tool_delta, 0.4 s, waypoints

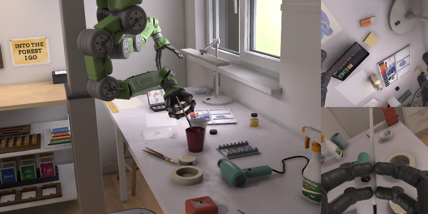R 67 452 1499, 26 37 -89, -91 41 -10, 0, tips 19 -9 130, 18 7 130, -18 8 131, -18 -10 130. L 36 411 2392, 40 87 -31, 84 -48 -25, 126, tips 18 74 147, 18 -74 147, -18 -74 147, -18 74 147. Base. Camera 649, -1 27 96, 100 5 0

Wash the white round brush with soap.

R489568542481508538500t500519485i500471475m500471475r500529476 L499500500500500501500 B500500500
